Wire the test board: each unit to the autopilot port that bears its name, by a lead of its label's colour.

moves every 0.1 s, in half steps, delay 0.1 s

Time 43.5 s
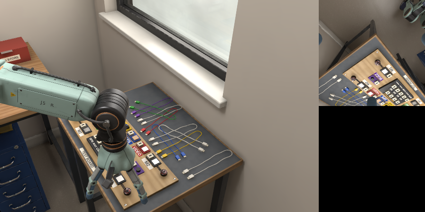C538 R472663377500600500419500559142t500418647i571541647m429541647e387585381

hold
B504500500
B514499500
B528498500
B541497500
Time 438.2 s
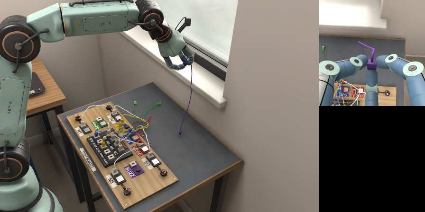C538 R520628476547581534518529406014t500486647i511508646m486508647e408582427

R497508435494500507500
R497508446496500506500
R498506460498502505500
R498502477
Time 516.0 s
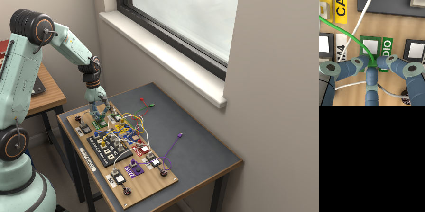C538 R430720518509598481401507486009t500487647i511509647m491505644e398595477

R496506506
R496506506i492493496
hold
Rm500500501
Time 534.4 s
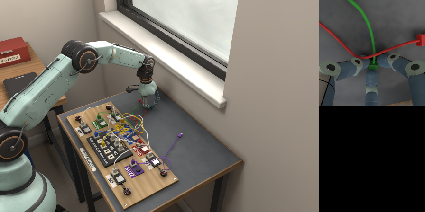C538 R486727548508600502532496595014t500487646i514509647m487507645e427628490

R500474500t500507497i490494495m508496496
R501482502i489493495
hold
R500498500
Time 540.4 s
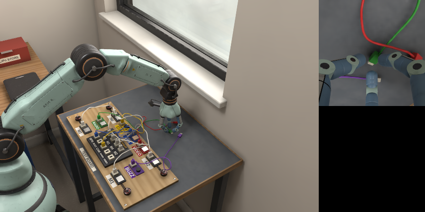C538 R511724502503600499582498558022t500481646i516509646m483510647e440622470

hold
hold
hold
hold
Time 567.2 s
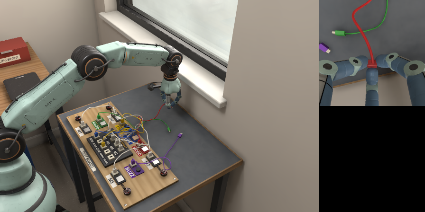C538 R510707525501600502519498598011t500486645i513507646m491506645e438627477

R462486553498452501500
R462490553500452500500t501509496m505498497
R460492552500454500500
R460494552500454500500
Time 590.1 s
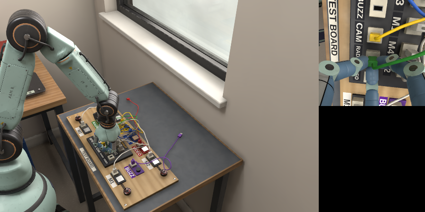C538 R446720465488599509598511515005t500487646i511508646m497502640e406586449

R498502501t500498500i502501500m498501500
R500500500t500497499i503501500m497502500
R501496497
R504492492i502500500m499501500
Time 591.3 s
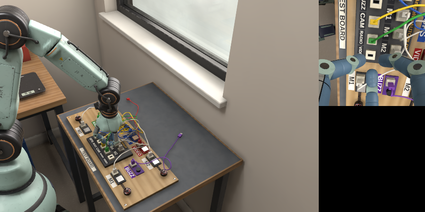C538 R450703462488599509598510516020t500481646i516510646m487508645e395581445

R530456563496452491500t500499500
R528470564496446491500m499501500
R527480565498442490500m499501500
R526484569500440489500
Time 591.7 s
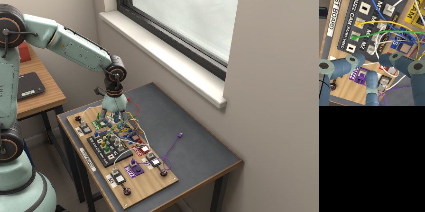C538 R456692475493600502588506547023t500480646i517510646m484509646e394581447

R522488571500442489500
R520492571502442493500
R519494572501442497500
R517496573502442499500
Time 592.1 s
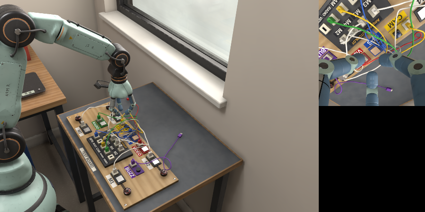C538 R461689491499600500558501581024t500480646i517510646m483510646e397584452

R514500572502444499500
R513502574502442499500
R509504576502442499500
R509506574500442500500
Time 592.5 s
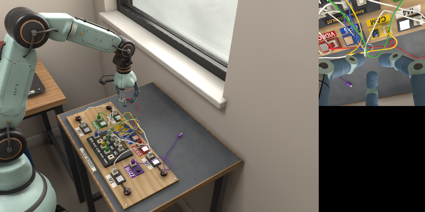C538 R464689507500600500517500599024t500480646i517510646m483510646e403588459

R506508573500442500500
R504510573502442499500
R502512574502442499500
R500516575502442499500
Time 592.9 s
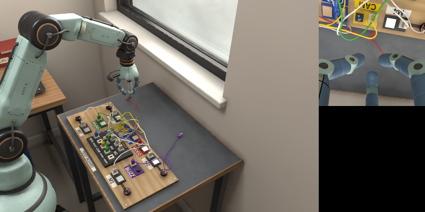C538 R465691526500600499467500594024t500480646i517510646m483510646e409596471

R497518572502444499500
R494522570504442499500
R492526569510442498500
R490530566514442497500
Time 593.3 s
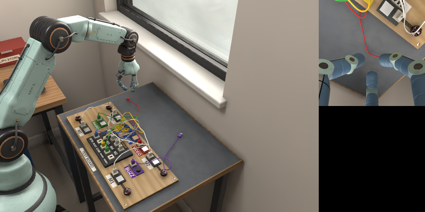C538 R465695540500600500433500575024t500480646i517510646m483510646e412602478

R489534562516442498500
R488540560517442500500
R487546556516442503500
R487554550514446503500
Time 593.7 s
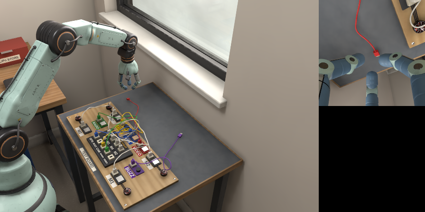C538 R462702554498599511408494538024t500480646i517510646m483510646e413608484

R490568540510466503500
R492574531504488500500
R494562517
R496536506
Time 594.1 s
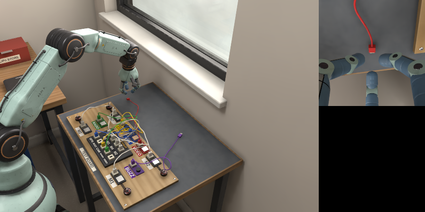C538 R460717564493598516401491512024t500480646i517510646m483510646e417618491

R498516501
hold
hold
hold
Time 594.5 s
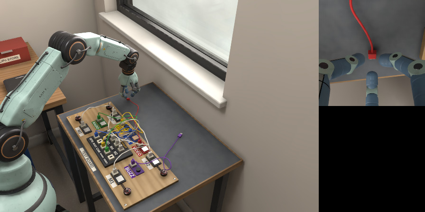C538 R459722564493598516401491512024t500480646i517510646m483510646e418620492

R500504500t500502499i498498499m502498499
R501510502t500505498i494496497m506496497
R499518503497498499500t500501500i499499500m502499500
R498524505495496498500t500504499i496497498m505497498
R498524505t500497501i504502502m497502502
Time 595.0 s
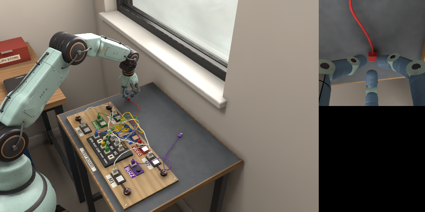C538 R459724565493599516401491512016t500483645i513508644m487508645e418622493

R499522503t500502500i498499500m502499500
R500516500t500498501i503502502m497502502
R501508502t500499501
hold
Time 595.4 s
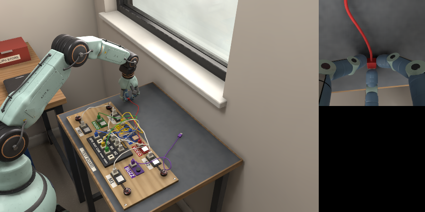C538 R459729565494599514401492511018t500483646i514509646m486508646e418625495

R500502500
hold
Rm499500500
Rt500505500i496498500
Rm500499500
Rt500505500i496497500m501500500
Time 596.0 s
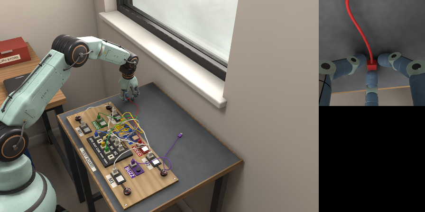C538 R459729566494599514401492511018t500484647i514509647m484509647e418625495

Rt500502499i498498499m503498499
Rt500506497i493495496m508495496
Rt500510494i488492492m513493493
Rt500511495i487491492
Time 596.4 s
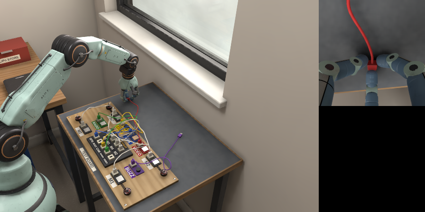C538 R459729566494599514401492511015t500485647i513508647m486508646e418625495

Rt500510495
Rt500508496i490492494m507496496
R500494500t500506497i493493496m505497498
R500486500i493493495
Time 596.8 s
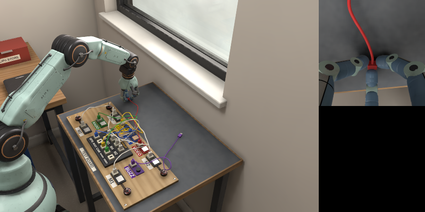C538 R459729566494599514401492511012t500486646i512508646m488507645e418625495

R502478499
R500474500
R500476500
R500482500t500507496i492492495m506498497
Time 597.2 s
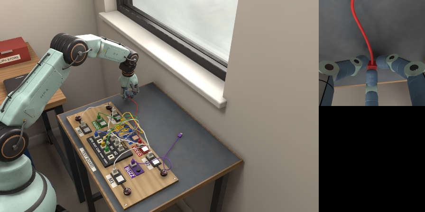C538 R459724565494599514401492511013t500486646i512508646m488507645e418623494

R500490500t500508496
R500496500i492491495m506497497
hold
hold
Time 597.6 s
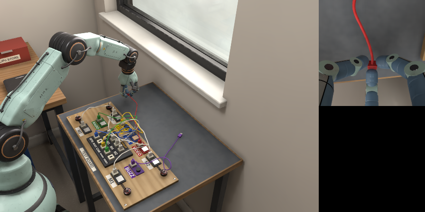C538 R459722565494599514401492511012t500486646i512508646m488507645e417621493

R513492500i491490494m507497496
R526482496500502500500t500509496
R547470489497514499500i490490494
R567460479493530498500m507496496
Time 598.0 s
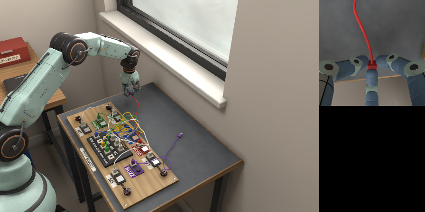C538 R462720565494599514401492511012t500486646i513508646m488507645e418622493

R577460467490544497500i490490493
R577464456489552498500t500510495i489489493m508496496
R574468447489554500500
R572470441489556500500
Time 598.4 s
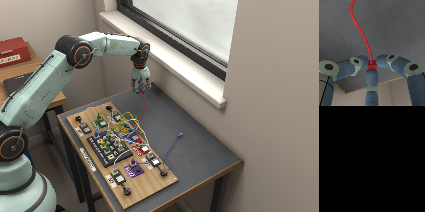C538 R480711557499600508411496546012t500486646i513507646m488507645e425624489

R567472434487556500500
R563474429490556502500
R559478424494554502500
R553478420498554501500
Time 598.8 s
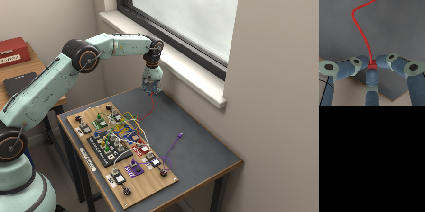C538 R493705544500600501435499576012t500486646i513507646m488507645e430625485

R547476416497556499500
R538476413498556501500
R528478408500554500500
R517478404500554500500
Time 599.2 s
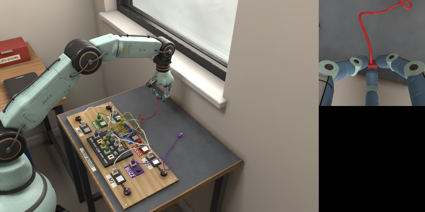C538 R503700525500600500472500596012t500486646i513507646m488507645e434621477

R500478404500554500500t501510495i489488492m507496496
R486480407498556501500
R471484411498556501500
R457488414498554501500
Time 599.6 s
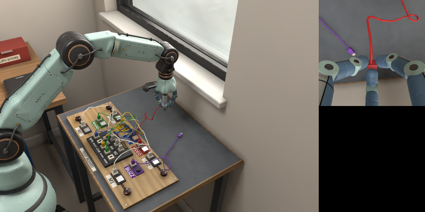C538 R504696504500600501514499599012t500486646i513507646m488507645e430608466

R446490418498554501500
R438494425498556501500
R431500430499556503500
R426504434500554504500t501511495m506497497
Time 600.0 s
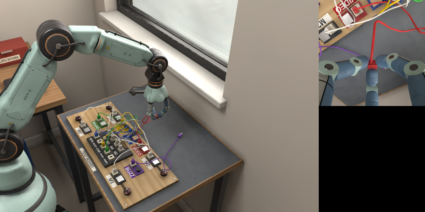C538 R491694484500600500559500581012t500486646i513507646m488507645e416593455

R423508437502554510500
R422514440506556517500
R425520443507554519500
R423524443509554518500
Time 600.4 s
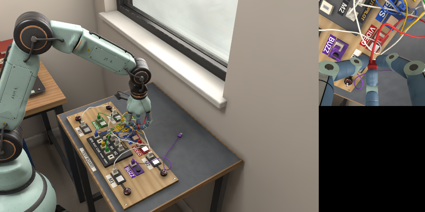C538 R476696471494600504584503554012t500486646i513507646m488507645e409587450

R424528445512556515500
R425532447511552513500
R433534453508536510500
R445530461504520505500
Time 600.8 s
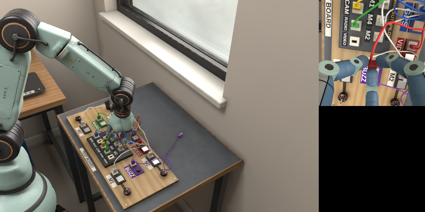C538 R459702459487598517598510516012t500486646i513507646m488507645e402583444

R460522472t501510494m505497497
R475514484t501510494
Rt501510495
R499502498
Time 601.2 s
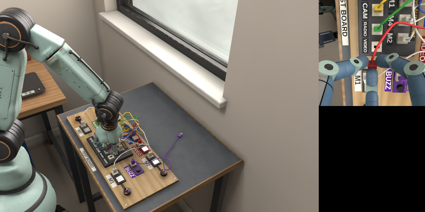C538 R450707453487597520599512507012t500486646i513507646m488507645e399582443

hold
Rt501511495i488488492m504497498
hold
hold
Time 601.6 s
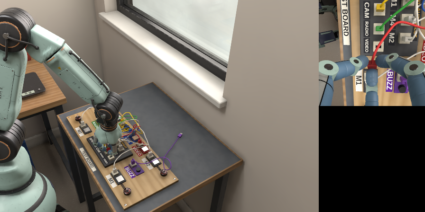C538 R450707453487597520599512508012t500486646i513507646m488507645e399582443

Rt501510495i489488492
hold
hold
Rt501511495
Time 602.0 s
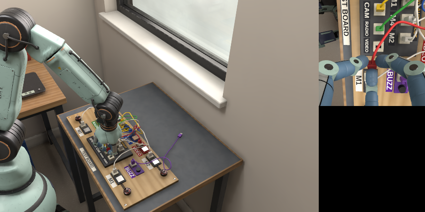C538 R450707453486597520599512508012t500486646i513507646m488507645e399582443

hold
hold
hold
R499504509t501510495m503498498
